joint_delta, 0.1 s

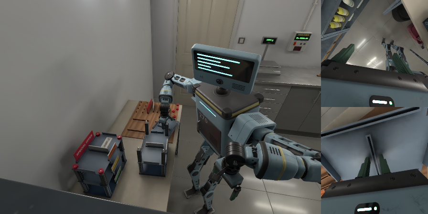R joints 89 80 -112 134 -118 67 -72, 261 -348 39, 0 0 -100, 74 67 0, 26. L joints 23 109 4 131 113 -88 40, 286 392 317, 0 0 -100, 0 -100 0, 110. Torso joints 498. Base. Camera 694 672 1032, -30 -76 -58, -93 37 0

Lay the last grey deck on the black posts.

R500499501498501500499475
